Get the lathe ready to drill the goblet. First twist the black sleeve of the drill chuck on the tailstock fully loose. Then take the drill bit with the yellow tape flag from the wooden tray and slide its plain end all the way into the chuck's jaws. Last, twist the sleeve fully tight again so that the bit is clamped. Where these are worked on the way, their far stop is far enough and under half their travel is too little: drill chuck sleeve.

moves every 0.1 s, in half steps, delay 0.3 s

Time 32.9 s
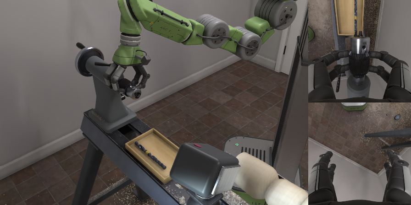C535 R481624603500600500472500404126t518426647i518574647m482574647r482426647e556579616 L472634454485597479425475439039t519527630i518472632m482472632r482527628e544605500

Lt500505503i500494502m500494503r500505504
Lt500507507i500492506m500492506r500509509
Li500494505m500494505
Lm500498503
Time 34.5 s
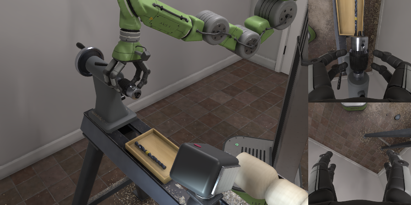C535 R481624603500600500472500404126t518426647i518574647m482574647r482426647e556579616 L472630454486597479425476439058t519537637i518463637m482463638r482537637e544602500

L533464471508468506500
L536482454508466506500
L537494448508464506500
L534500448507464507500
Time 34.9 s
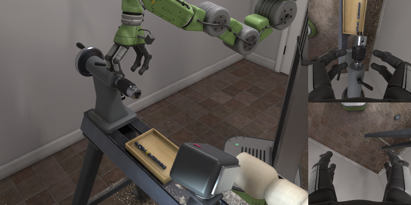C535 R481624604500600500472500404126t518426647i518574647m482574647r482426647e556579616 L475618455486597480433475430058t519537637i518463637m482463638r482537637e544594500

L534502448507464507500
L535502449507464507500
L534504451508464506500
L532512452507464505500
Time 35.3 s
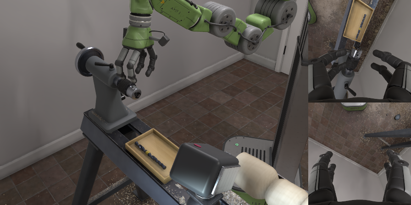C535 R481624603500600500472500404126t518426647i518574647m482574647r482426647e556579616 L482616444486597482455477414058t519537637i518463637m482463638r482537637e547593493

L531522453507464505500
L526532457505464506500e508524474
L520542466505466506500e508532479
L514550477505464506500
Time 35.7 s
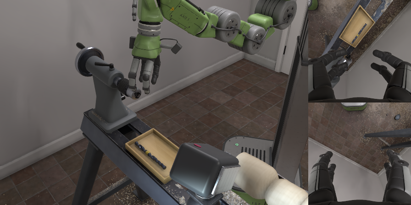C535 R481624604500600500472500404126t518426647i518574647m482574647r482426647e556579616 L488618433487598484481481404058t519537637i518463637m482463638r482537637e549595486

L508556488508464506500
L503560497508464506500
L497560503507464505500
L495560507507464505500
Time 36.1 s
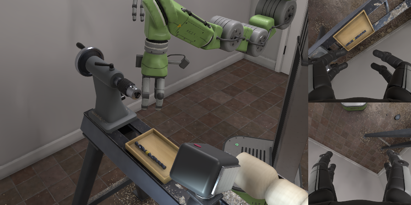C535 R481624603500600500472500404126t518426647i518574647m482574647r482426647e556579616 L492627425487598485508486401058t519537637i518463637m482463638r482537637e551602481

L495558507507464505500
L495556507507466505500
L495554507507468505500
L497546508504470504500
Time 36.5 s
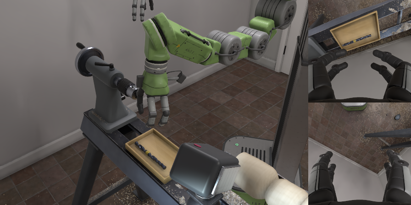C535 R481624603500600500472500404126t518426647i518574647m482574647r482426647e556579616 L491640425487598487534492406058t519537637i518463637m482463638r482537637e550613480

L498538507503476503500
L500526506503484503500
L503516503503490500500
L504506502501494501500
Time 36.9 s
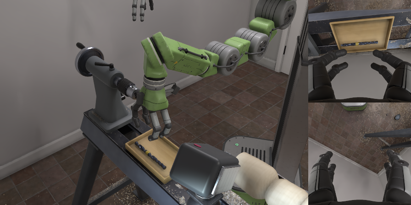C535 R481624603500600500472500404126t518426647i518574647m482574647r482426647e556579616 L490652426487598488556498417058t519537637i518463637m482463638r482537637e550622481

hold
L504496502500500500500
hold
hold
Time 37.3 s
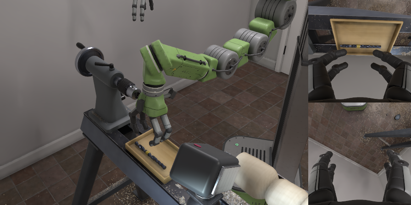C535 R481624603500600500472500404126t518426647i518574647m482574647r482426647e556579616 L489657426487599489564500423058t519537637i518463637m482463638r482537637e550625481

L503500503t500498497i500503496m500502496r500497496
L501504504t500491493i500508493m500508493r500492493
L501512504501500499500t500488494i500512494m500512494r500489494
L501518504503500497500i500511497m500511497r500489497
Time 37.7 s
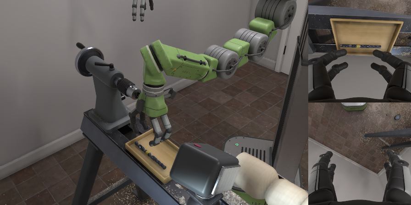C535 R481624603500600500472500404126t518426647i518574647m482574647r482426647e556579616 L489657426487599489564500423058t519537637i518463637m482463638r482537637e550625481

L498524504506502492500i500506499m500506499r500494499
L497528506508502490500t500498500i500505500m500506500r500495500
L498530507508502490500t500498500i500505500m500505500r500495500
L501532504506502492500t500497500i500502500m500502500r500498500
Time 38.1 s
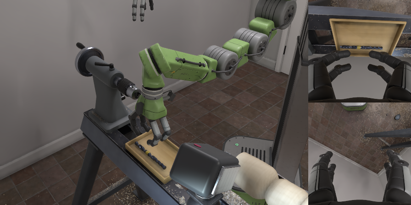C535 R481624603500600500472500404126t518426647i518574647m482574647r482426647e556579616 L488660426488599490564500423036t519526631i518474631m482474631r482526631e550626481

L501532504t500494498i500504497m500504497r500495497
L503532503t500499500i500501500m500501500r500498500
L504528504i500502500m500502500r500498500
L504522504t500497498i500508497m500509497r500492497
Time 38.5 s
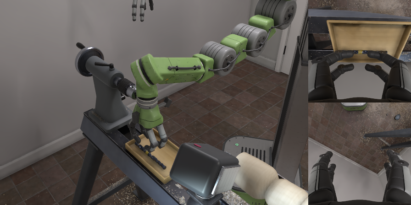C535 R481624603500600500472500404126t518426647i518574647m482574647r482426647e556579616 L487667427496600496562500422028t519523631i518480631m482480631r482521631e547621480

L504518504t500498500i500500501m500500501r500500501
L504516502t500497499i500503499m500503499r500497499
L504512502t500500502i500496502m500495502r500504502
L506506503t500500501m500497501
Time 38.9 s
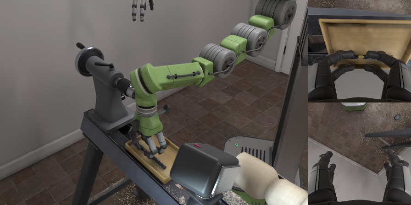C535 R481624603500600500472500404126t518426647i518574647m482574647r482426647e556579616 L487673427496600496562500422022t519521630i518483629m482483630r482517630e547624480

L512502511503500497500
L519500515504500496500
L521498514504500496500
L518498514504500496500
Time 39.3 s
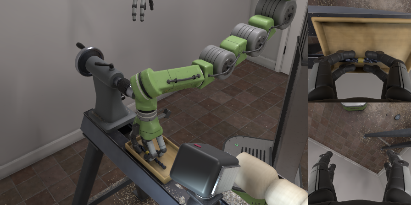C535 R481624603500600500472500404126t518426647i518574647m482574647r482426647e556579616 L487677427496600496562500422020t519519630i518482630m482482630r482517630e547625481

L515496511
L515498511
L514498509
L510496508
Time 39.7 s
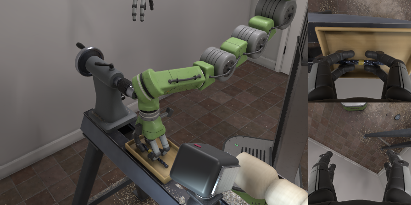C535 R481624603500600500472500404126t518426647i518574647m482574647r482426647e556579616 L490677429499600500562500422022t519519630i518481630m482481631r482518630e548627481

L507492505
L504490504
L501478501
L500470500500496497500
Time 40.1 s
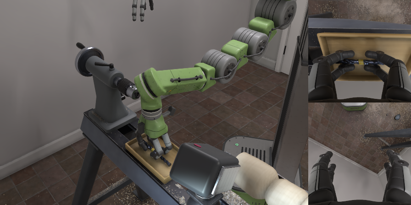C535 R481624603500600500472500404126t518426647i518574647m482574647r482426647e556579616 L492677431499600500562500422022t519519630i518481630m482481631r482518630e549629482

L503476500499478499500
L504490502500454500500
L506498503501426501500
L504496502500406500500
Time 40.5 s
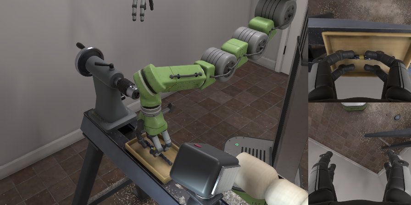C535 R481624603500600500472500404126t518426647i518574647m482574647r482426647e556579616 L491673431500600500563500423022t519519630i518481630m482481631r482518630e548626481

L504498502500398500500
L504496504500394500500
L504496504500394500500
L504496504500398500500
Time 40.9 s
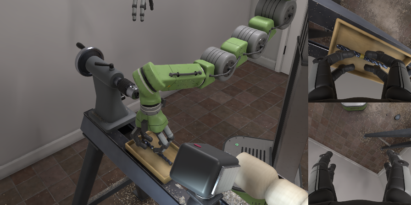C535 R481624603500600500472500404126t518426647i518574647m482574647r482426647e556579616 L491673430500600500593500462022t519519630i518481630m482481631r482518630e548627481

L506498503500416500500
L504498502500440500500
L504496502499468501500
L506496503499488501500
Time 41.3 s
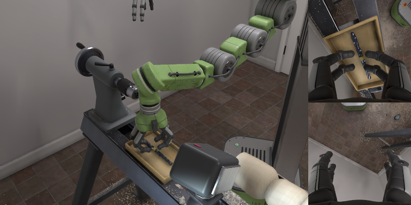C535 R481624603500600500472500404126t518426647i518574647m482574647r482426647e556579616 L491672431500600500592500538022t519519630i518481630m482481631r482518630e548627481

hold
hold
hold
hold
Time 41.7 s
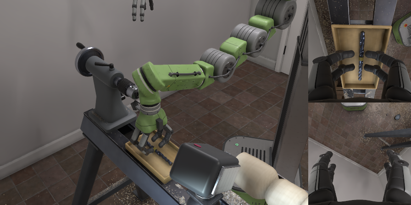C535 R481624603500600500472500404126t518426647i518574647m482574647r482426647e556579616 L491673430500600500578500563022t519519630i518481630m482481631r482518630e548628481

hold
hold
L507496505
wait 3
L507506502
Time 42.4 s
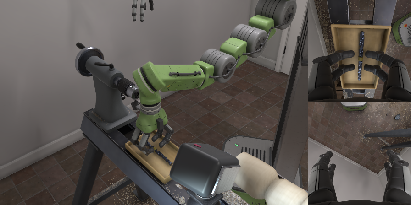C535 R481624603500600500472500404126t518426647i518574647m482574647r482426647e556579616 L492672431500600500578500563022t519519630i518481630m482481631r482518630e548628481

L510514502
L510516502
L507514502
L506512503
L504510504
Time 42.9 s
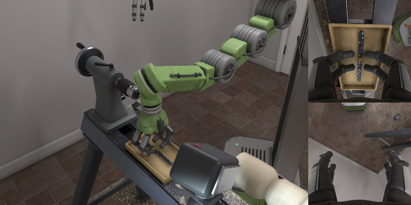C535 R481624603500600500472500404126t518426647i518574647m482574647r482426647e556579616 L492674431500600500578500563022t519519630i518481630m482481631r482518630e549630481

hold
hold
Lr500501500
hold
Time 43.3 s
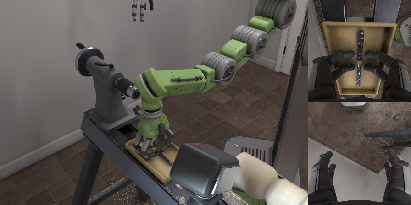C535 R481624603500600500472500404126t518426647i518574647m482574647r482426647e556579616 L492677430500600500578500563022t519519630i518481630m482481631r482518630e549632481

Lt500497500i500502500m500503500r500498500
Lt500495500i500505500m500505500r500495500
hold
Lt500497500i500505500m500505500r500495500
Lt500497500i500505500m500505500r500496500
Lm500505500r500496500
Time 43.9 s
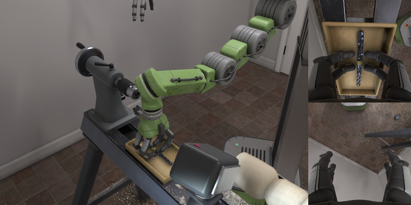C535 R481624603500600500472500404126t518426647i518574647m482574647r482426647e556579616 L492677431500600500578500563017t519516630i518483630m482484630r482517630e549632481

Lt500502500i500500501m500501500r500500501
Lt500498497i500506496m500506496r500493496
Lt500493495i500513492m500513492r500487492
L504500502t500489494i500517489m500517489r500482489
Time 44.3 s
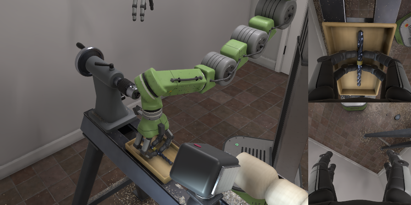C535 R481624604500600500472500404126t518426647i518574647m482574647r482426647e556579616 L492677431500600500578500563009t519513630i518488631m482488631r482513631e549632481

Li500515491
Li500514492
Lr500484491
hold
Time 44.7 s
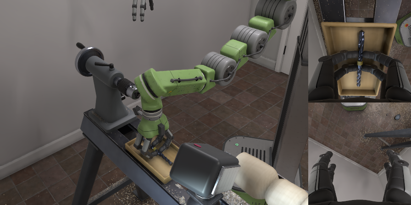C535 R481624603500600500472500404126t518426647i518574647m482574647r482426647e556579616 L492678431500600500578500563006t519512629i518490629m482490629r482512629e549632481

hold
L507494499
L512488495500502500500
L515484489500506500500
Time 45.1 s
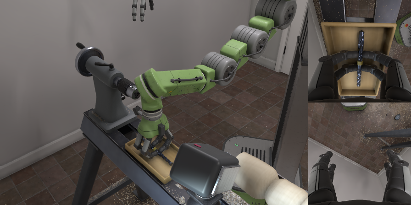C535 R481624603500600500472500404126t518426647i518574647m482574647r482426647e556579616 L492678431500600500578500563006t519512629i518490629m482490629r482511629e549632481

L516480488499510501500
L516478488497520503500
L516480488497530503500
L518484490497534503500
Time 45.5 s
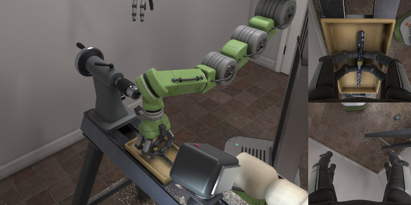C535 R481624603500600500472500404126t518426647i518574647m482574647r482426647e556579616 L494676429500600500579500561006t519512629i518490629m482490629r482511630e550631480

L518484490497536503500
L516484488497538503500
L515484489497538503500
L513486491496538501500
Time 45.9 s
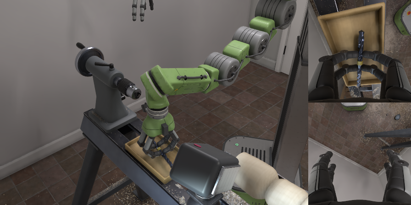C535 R481624603500600500472500404126t518426647i518574647m482574647r482426647e556579616 L496673426498600498589503545006t519512629i518490629m482490629r482511630e551631479

L512486492496536501500t500491494i500513493m500515492r500483490
L513486494496536501500
L512488495494538503500
L512488495494538503500
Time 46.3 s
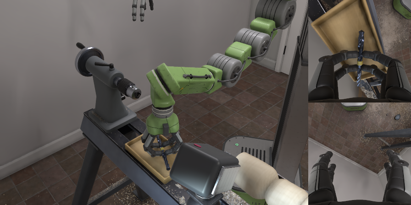C535 R481624603500600500472500404126t518426647i518574647m482574647r482426647e556579616 L499670423496600497598505518006t519512629i518490629m482490629r482511630e553631478

L510486496496538501500
L510484496494538500500
L509486498493538501500
L509486498493536501500
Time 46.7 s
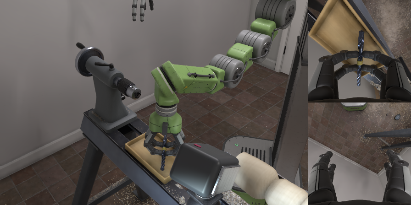C535 R481624603500600500472500404126t518426647i518574647m482574647r482426647e556579616 L500669421493600494599506490006t519512629i518490629m482490629r482511630e555632478

L507484496493536501500
L507482499494538500500
L507482499494538500500
L507480499493536501500
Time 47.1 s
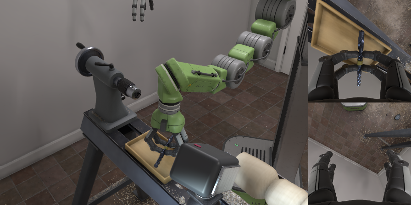C535 R481624603500600500472500404126t518426647i518574647m482574647r482426647e556579616 L501666419491599492593506463006t519512629i518490629m482490629r482511630e556632478

L506478500493536501500t500490493r500483488
L506478500492536500500
L504478502493538498500
L504476502493538498500
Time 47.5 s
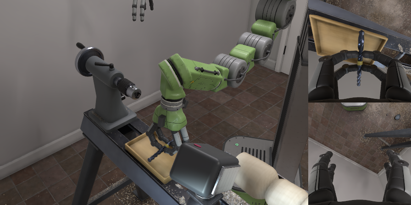C535 R481624603500600500472500404126t518426647i518574647m482574647r482426647e556579616 L502663419488599491578503438006t519512629i518490629m482490629r482511630e557631477

L504472502492536500500
L504474502492536500500
L503472503492538500500
L503472503492536500500
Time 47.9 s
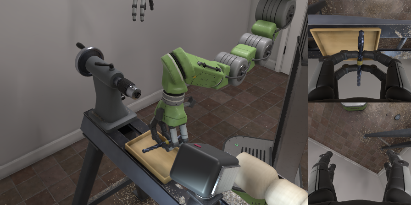C535 R481624603500600500472500404126t518426647i518574647m482574647r482426647e556579616 L502658418486598489558499419005t519512629i518490629m482490629r482511629e558629478

L503472503490536498500
L503470503490536498500
L501468504490536498500
L503468506490536498500
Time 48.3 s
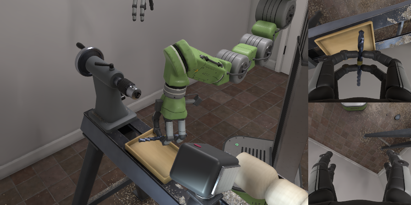C535 R481624603500600500472500404126t518426647i518574647m482574647r482426647e556579616 L502653418483598487534493406005t519512629i518490629m482490629r482511629e558627478

L501470507490538498500
L501470507490538498500
L501470504490536498500
L501470504489536497500
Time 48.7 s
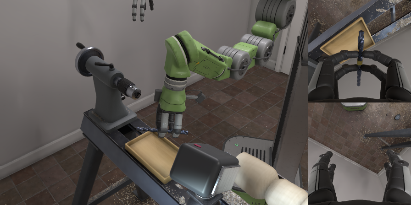C535 R481624603500600500472500404126t518426647i518574647m482574647r482426647e556579616 L502647418481597484507486401005t519512629i518490629m482490629r482511629e559624479

L501472507489536497500
L500472508489536497500
L500474508489534497500
L500474508489534497500
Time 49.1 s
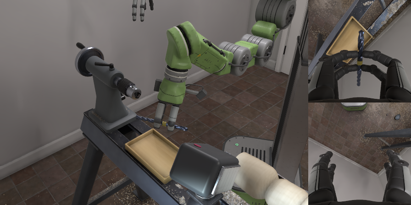C535 R481624603500600500472500404126t518426647i518574647m482574647r482426647e556579616 L501641419478596483480478404005t519512629i518490629m482490629r482511629e559621479

L500478508489536497500
L498480507489536497500
L497484508489534497500
L498488510489530497500
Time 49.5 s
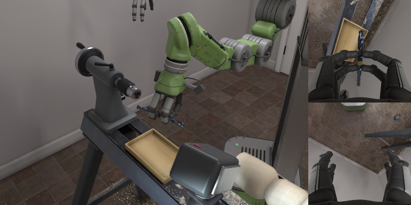C535 R481624603500600500472500404126t518426647i518574647m482574647r482426647e556579616 L500636420476595481455472415005t519512629i518490629m482490629r482511629e559618481

L500490508490524498500
L501494507493518498500t499491494i501513494m501515491
L503496506496512498500
hold
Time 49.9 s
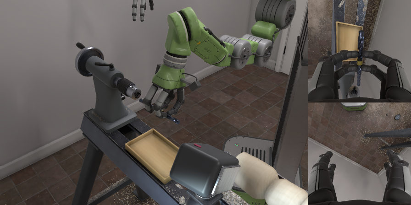C535 R481624603500600500472500404126t518426647i518574647m482574647r482426647e556579616 L499633422474594479435467432005t519512629i518490629m482490629r482511629e559617482

L503496503
hold
hold
hold
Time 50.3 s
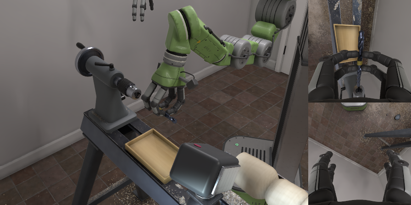C535 R481624603500600500472500404126t518426647i518574647m482574647r482426647e556579616 L498633422473594478428466440005t518512629i518490630m482490629r482511629e560617483

L500496506
L495496510499498499500
L495496512
L495496512497498500500
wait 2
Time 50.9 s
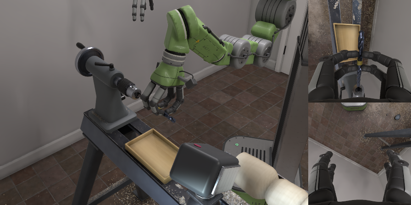C535 R481624603500600500472500404126t518426647i518574647m482574647r482426647e556579616 L497633423474594478428466439005t518512629i518490630m482490629r482511629e559617483

hold
hold
hold
hold
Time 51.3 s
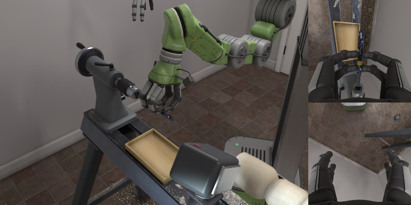C535 R481624604500600500472500404126t518426647i518574647m482574647r482426647e556579616 L496633424474594477429465439005t518512629i518490630m482490629r482511629e558617484

L501498501
hold
Li500513492r500484490
hold
hold
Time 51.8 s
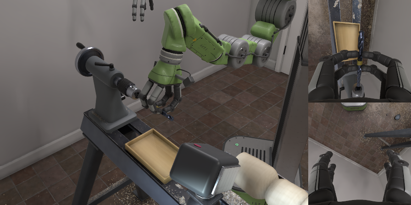C535 R481624603500600500472500404126t518426647i518574647m482574647r482426647e556579616 L496633424474594477429465439005t518512629i518490630m482490629r482511629e558617484

L504496504
L504496507
L501496507
L500496506
L500498506
L501498507
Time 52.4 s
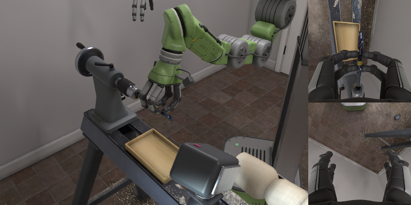C535 R481624603500600500472500404126t518426647i518574647m482574647r482426647e556579616 L496633425474594477429465439005t518512629i518490629m482490629r482511629e558617484

hold
hold
hold
L501496504
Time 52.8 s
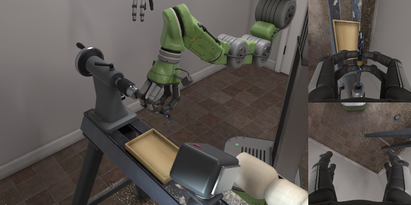C535 R481624603500600500472500404126t518426647i518574647m482574647r482426647e556579616 L495633426474594477429465439005t518512629i518490629m482490629r482511629e558617485

L498496507
L498498510
L498498510
L500496508
L500496506
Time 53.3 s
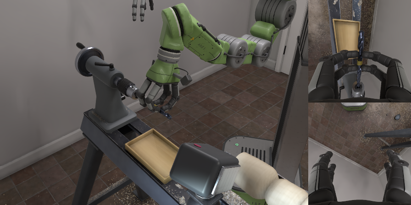C535 R481624603500600500472500404126t518426647i518574647m482574647r482426647e556579616 L495633426474594477429465439005t518512629i518490629m482490629r482511629e557617485

L501498504
hold
hold
hold
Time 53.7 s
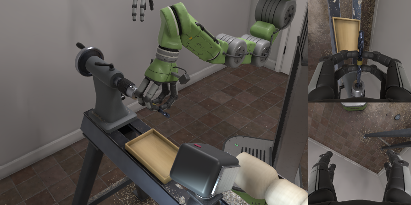C535 R481624603500600500472500404126t518426647i518574647m482574647r482426647e556579616 L494633427474594477429465439005t518512629i518490629m482490629r482511629e557617486

L503496506
L501496507
L500496508
L497496511
L494498514
